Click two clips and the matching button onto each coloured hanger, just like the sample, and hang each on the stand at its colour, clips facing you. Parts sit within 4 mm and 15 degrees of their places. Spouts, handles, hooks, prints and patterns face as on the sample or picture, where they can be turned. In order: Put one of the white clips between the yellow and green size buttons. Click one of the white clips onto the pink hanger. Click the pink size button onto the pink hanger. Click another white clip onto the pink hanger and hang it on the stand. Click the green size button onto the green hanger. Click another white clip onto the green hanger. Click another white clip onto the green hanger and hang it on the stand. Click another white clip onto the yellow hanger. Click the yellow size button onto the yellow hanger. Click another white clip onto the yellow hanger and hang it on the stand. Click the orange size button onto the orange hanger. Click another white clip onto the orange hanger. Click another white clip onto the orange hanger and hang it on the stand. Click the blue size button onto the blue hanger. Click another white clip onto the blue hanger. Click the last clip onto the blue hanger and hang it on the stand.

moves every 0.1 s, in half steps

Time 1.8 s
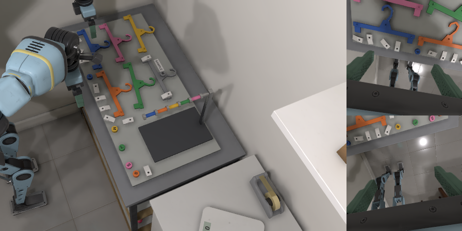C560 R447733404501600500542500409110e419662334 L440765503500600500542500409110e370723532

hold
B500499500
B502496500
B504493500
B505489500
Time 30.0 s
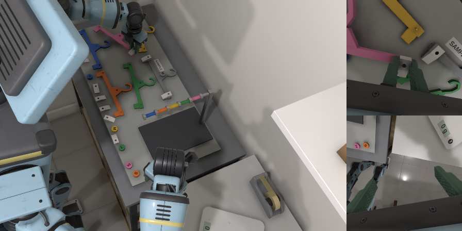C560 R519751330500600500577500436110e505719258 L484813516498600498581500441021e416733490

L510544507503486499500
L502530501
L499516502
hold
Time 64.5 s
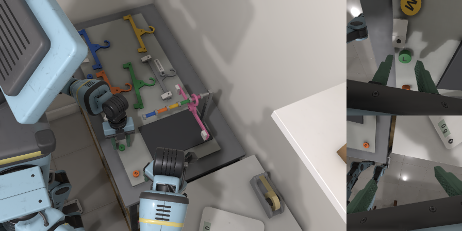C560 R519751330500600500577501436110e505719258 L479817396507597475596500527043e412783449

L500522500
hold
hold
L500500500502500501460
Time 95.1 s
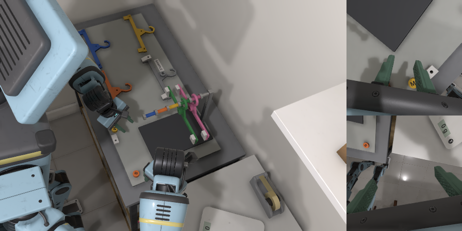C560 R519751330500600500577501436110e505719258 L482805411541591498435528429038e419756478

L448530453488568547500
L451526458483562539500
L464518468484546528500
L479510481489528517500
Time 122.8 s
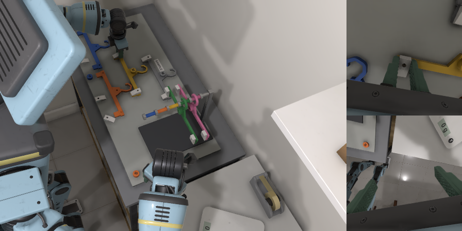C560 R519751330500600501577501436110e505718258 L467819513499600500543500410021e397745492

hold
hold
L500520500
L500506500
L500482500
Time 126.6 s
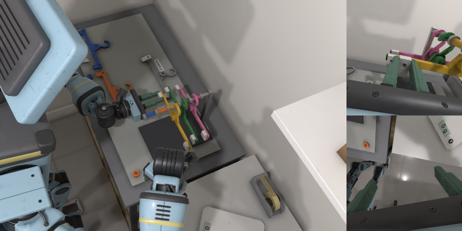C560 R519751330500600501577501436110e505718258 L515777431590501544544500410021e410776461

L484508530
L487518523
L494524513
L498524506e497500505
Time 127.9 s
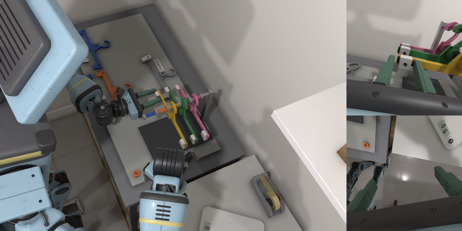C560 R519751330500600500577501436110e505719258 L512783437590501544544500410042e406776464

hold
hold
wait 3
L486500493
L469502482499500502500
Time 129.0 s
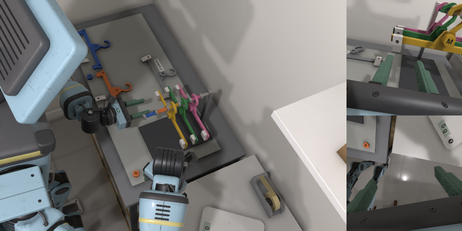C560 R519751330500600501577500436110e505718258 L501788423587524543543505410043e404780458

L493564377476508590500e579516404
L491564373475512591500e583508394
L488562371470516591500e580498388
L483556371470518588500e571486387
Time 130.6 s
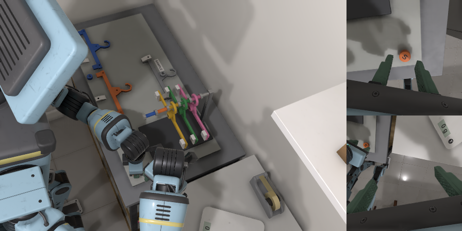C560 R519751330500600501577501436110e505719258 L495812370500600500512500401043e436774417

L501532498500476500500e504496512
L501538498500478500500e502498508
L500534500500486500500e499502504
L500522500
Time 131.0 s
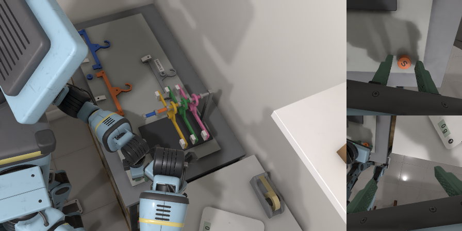C560 R519751330500600500577501436110e505719258 L495819370500600501526500404043e437774419

L499512502
hold
hold
L501498498500500500460
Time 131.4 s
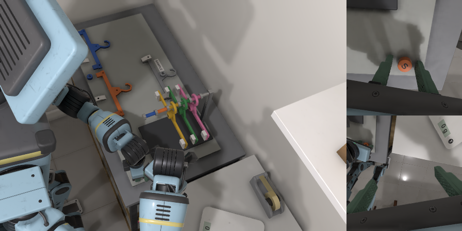C560 R519751330500600501577501436110e505719258 L495821370500600500527500404043e436774419

L501500498500500500460
L500500500500500500460
hold
hold
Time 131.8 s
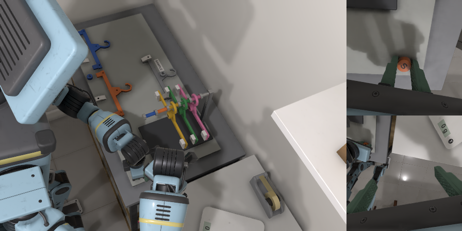C560 R519751330500600501577501436110e505719258 L495821370500600500527500404025e436774419

hold
L500484500
L496464502
L481442514500494500500e510488536
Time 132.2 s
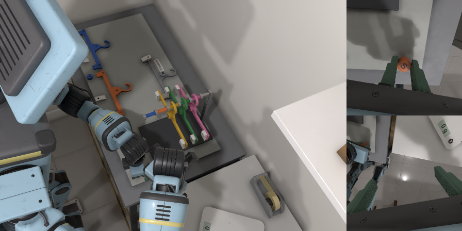C560 R519751330500600501577501436110e505719258 L494816370501600500527500404025e437774420

L457434529500488500500e509482569
L428454550500480500500e493488599
L404484568499474502500e473492619
L400502584499470502500e463482634
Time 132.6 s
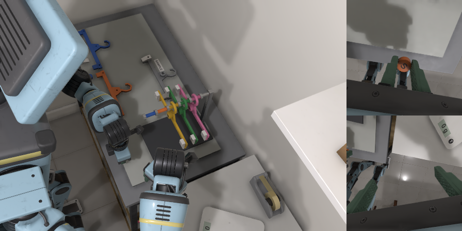C560 R519751330500600501577501436110e505719258 L481808380501600500540500408025e435771439

L409504596501468503500e461462637
L431506610501468503500e453450630
L455504621499466502500e436460616
L479504628499468502500e425470597
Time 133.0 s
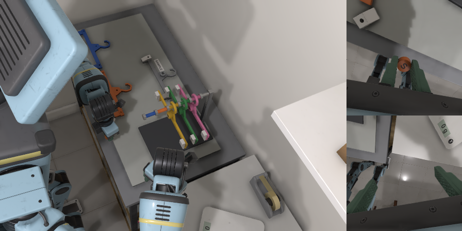C560 R519751330500600501577501436110e505718258 L465809406501600500563500422025e424763467

L494504631501470503500e426472578
L504500633502470501500e430468568
L507504633500470500500e432466558
L508504631500472500500
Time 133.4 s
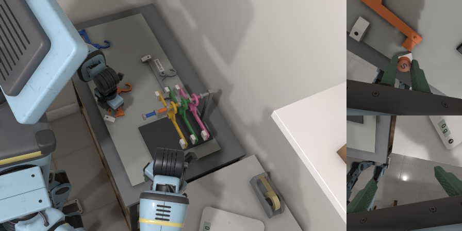C560 R519751330500600501577501436110e505719258 L466809435500600500578500438025e408756482

L508500631501472498500
L507504623501472498500
L507502611501476498500
L504500580502482501500
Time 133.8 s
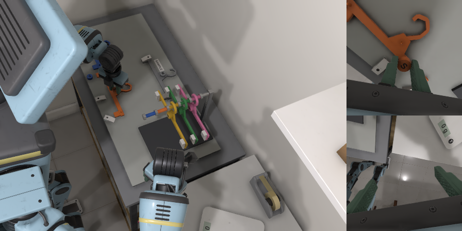C560 R519751330500600501577501436110e505718258 L467810460500600501589500454025e397750489

L503500550502488501500
L502500523
hold
hold
hold
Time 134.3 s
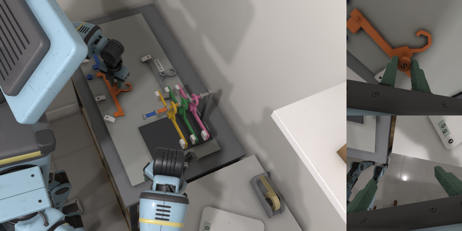C560 R519751330500600501577501436110e505718258 L468810464500600501590501457025e396749490

L501510498
L502522501
L502530501
L502530501497500501500
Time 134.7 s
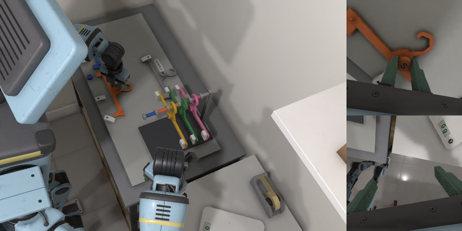C560 R519751330500600501577501436110e505718258 L468814464499600501590501457025e396751490

L500524500
L502518501
L502516501
L499518502
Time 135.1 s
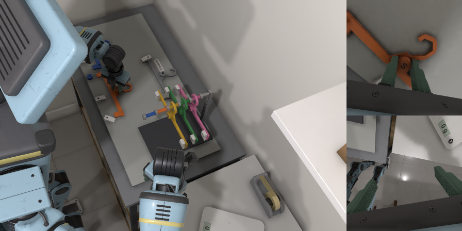C560 R519751330500600501577501436110e505718258 L468818464499600500590501457025e396752489

hold
hold
hold
hold
L498504499
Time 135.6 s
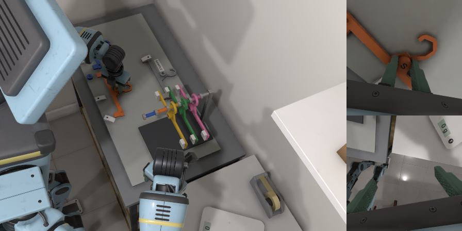C560 R519751330500600501577501436110e505718258 L468819464499600500590501457025e396752488

L498500499500500500510
L498498499500500500507
hold
hold
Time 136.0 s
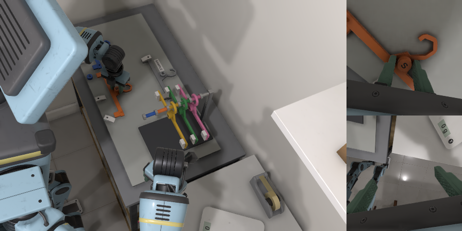C560 R519751330500600501577501436110e505719258 L468819464499600500590501457032e396752489

hold
L500494500
L500486500
L500482500
L500482500
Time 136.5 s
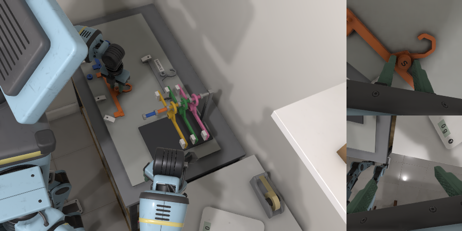C560 R519751330500600501577501436110e505718258 L468816464499600500590501457032e396752489

hold
L500496500
hold
L500500500500500500469
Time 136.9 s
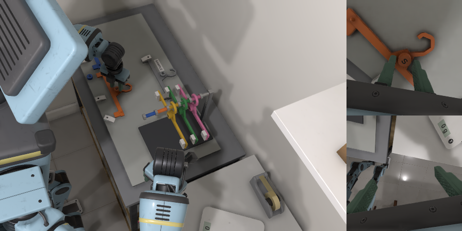C560 R519751330500600501577501436110e505718258 L468815464499600500590501457032e396751489

hold
hold
hold
hold
hold
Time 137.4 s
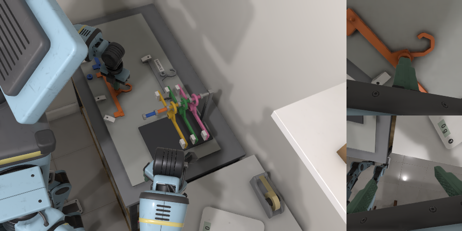C560 R519751330500600501577501436110e505718258 L468815464499600500590501457000e396751489

L500504500
L500512500
L500518500
L500522500
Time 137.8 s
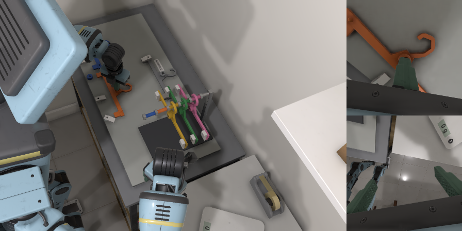C560 R519751330500600501577501436110e505718258 L468816464500600500590500457000e396752489

L498530499
L497538501
L497540501
L497540501
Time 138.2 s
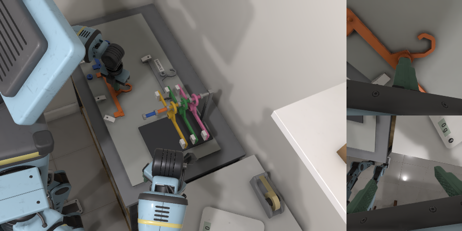C560 R519751330500600501577501436110e505718258 L468816464500600500590500457000e396752489

hold
hold
L500526500
L500510500
L500496500
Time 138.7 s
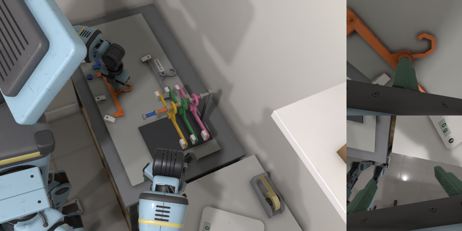C560 R519752330499600500577501436110e505719258 L468816464499600500590501457000e396752489

L500484500
L500482500
hold
hold
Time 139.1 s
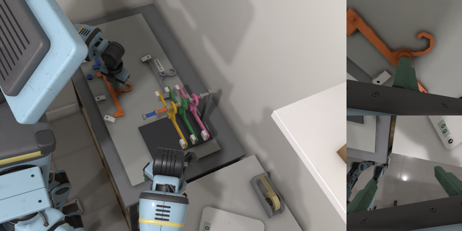C560 R519751330500600501577500436110e505718258 L468814464499600500590501457000e396751489

hold
L500484500
L495470497500504500537
L470474480500530500500
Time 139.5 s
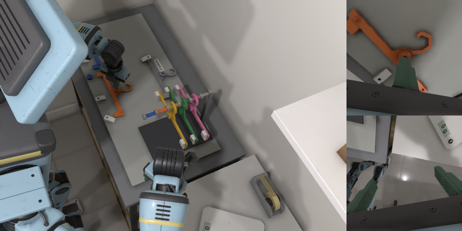C560 R519751330500600501577500436110e505718258 L468810464500600500590500456002e395750490

L442492461500558500500
L427506451500574500500
L428512449500574500500
L445514460500556500500
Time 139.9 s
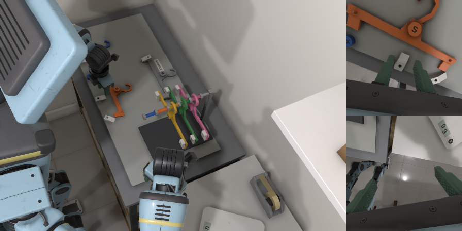C560 R519751330500600501577501436110e505718258 L454810455501600500559500419037e387748492

L463510475499536502500
L483504489499518502500
L495502497
hold
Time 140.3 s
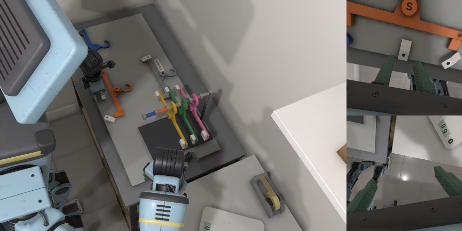C560 R519751330500600501577501436110e505718258 L449811451500600500544500410037e384747493

hold
L502510501
L502520501e503500499
L501532503
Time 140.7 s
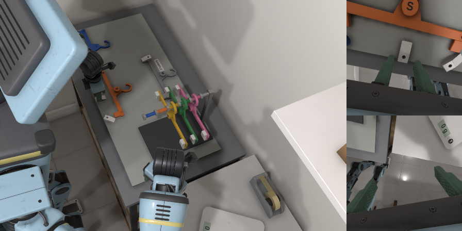C560 R519751330500600501577501436110e505718258 L449813452500600500544500410037e385748493

L502538504
L501536503
L500524500
L498512499
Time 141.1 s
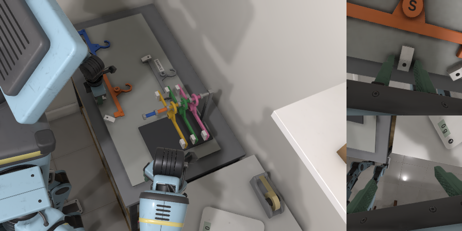C560 R519751330500600501577501436110e505718258 L449820452500600500544500410037e385750491

hold
hold
L500500500500500500463
hold
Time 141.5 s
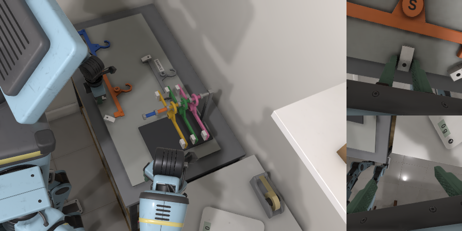C560 R519751330500600501577501436110e505718258 L449821452500600500544500410022e385750491

hold
hold
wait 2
L500486500
L503468499500504500500
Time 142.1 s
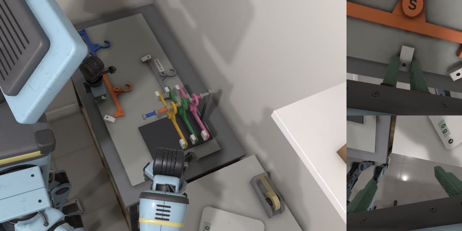C560 R519751330500600500577501436110e505718258 L449820452500600500544500410021e385750492

L504444498500516500500
L509432494500532500500
L517452490502556501500
L523482487501578503500
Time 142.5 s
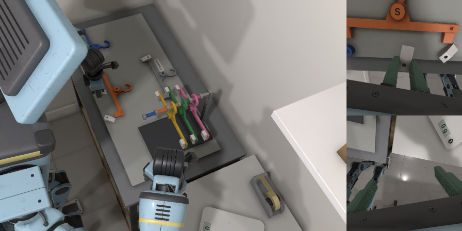C560 R519751330500600501577500436110e505718258 L451808451500600500520500402021e387746493

L526500486501586503500
L526502486500588500500
L524504485500588500500e534492499
L524502485500588500500
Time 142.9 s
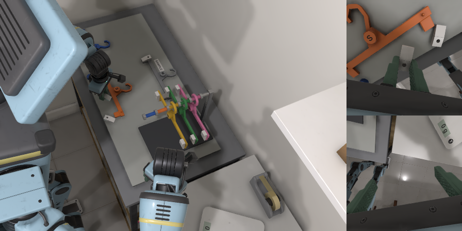C560 R519751330500600500577501436110e505718258 L457808448499600500457499410021e395745493

L524502485500588500500
L524502485500588500500
L524502485500588500500
L524502485500588500500
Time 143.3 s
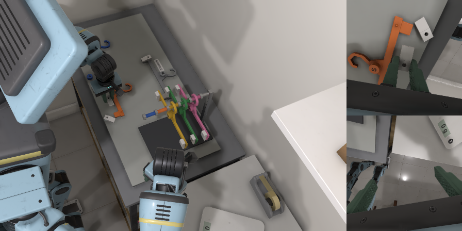C560 R519751330500600500577500436110e505719258 L462809445499600500411499455021e402744491

L526502483500588500500
L524502485500588500500
L526502486500588500500e533486493
L526502486500588500500e533484493
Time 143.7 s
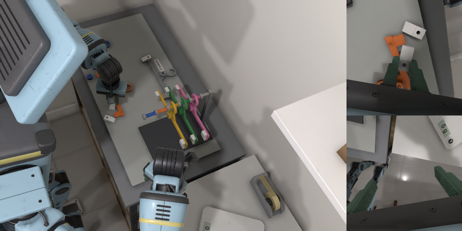C560 R519751330500600500577501436110e505719258 L467809442499600500401499511021e409742490

L524502485500588500500
L524504485500586500500
L523502487500582500500
L521500487498572499500
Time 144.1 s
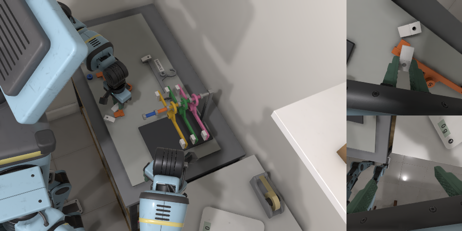C560 R519751330500600500577501436110e505719258 L473810438499600500433499574021e416740487

L516502491498552499500
L509502494500532500500
L504500498500514500500
L500500500500504500500
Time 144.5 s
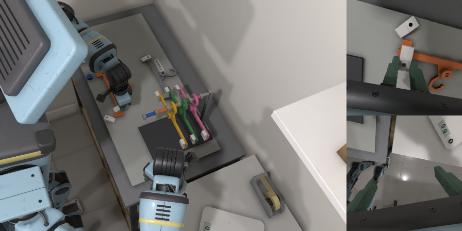C560 R519751330500600500577501436110e505719258 L475810437499600499455500589021e418740486

hold
hold
L500508500
L500518500
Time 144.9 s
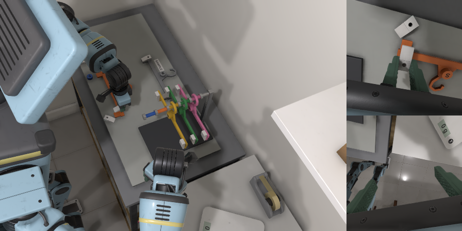C560 R519751330500600501577501436110e505718258 L475811437499600499455500590021e418740486

L500528500500502500500
L498528499
L499524497
L499518497503500499500
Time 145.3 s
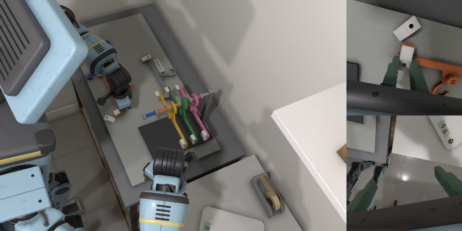C560 R519751330500600500577501436110e505719258 L475816437499600500456500590021e418742485

L498518499
L497520501500500500500
L500522500
L499526502
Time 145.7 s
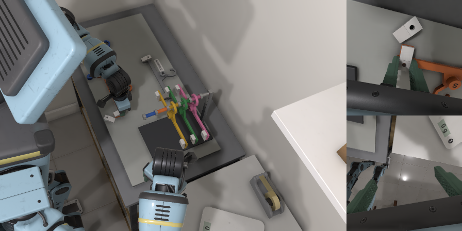C560 R519751330500600501577500436110e505718258 L475819436499600500456500590021e418744484

L499528502
L499532502
hold
hold
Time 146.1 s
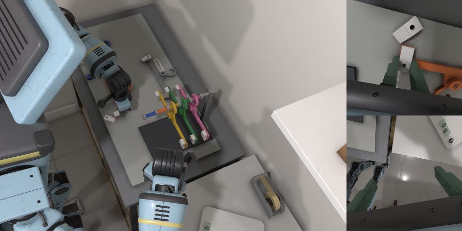C560 R519751330500600500577501436110e505719258 L475819436499600500456500590021e418744484

L497528501
hold
L497526501
L497520501
L497514501
L497508501
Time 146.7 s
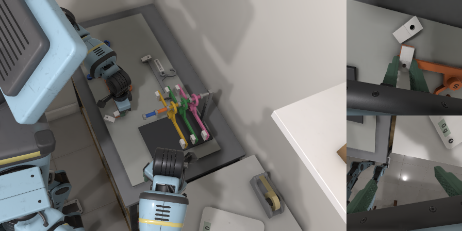C560 R519751330500600500577501436110e505719258 L475819436499600500456499590021e418744484

L497502501500500500511
L497500501
hold
hold
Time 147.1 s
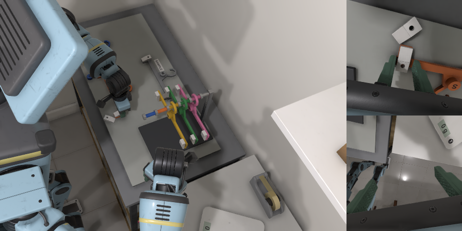C560 R519751330500600501577501436110e505719258 L475819436499600500456499590032e418744485

hold
hold
L500490500
L498474499500502500506
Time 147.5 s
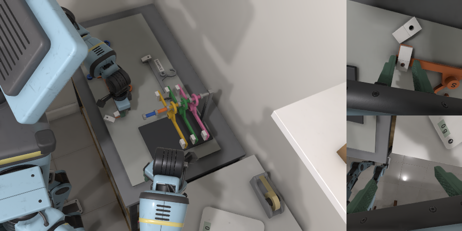C560 R519751330500600501577501436110e505718258 L475817436499600500456500590032e418744485

L493452496500512500500e501470513
L482444490500526500500
L466466482500550500500
L454496476500570500500
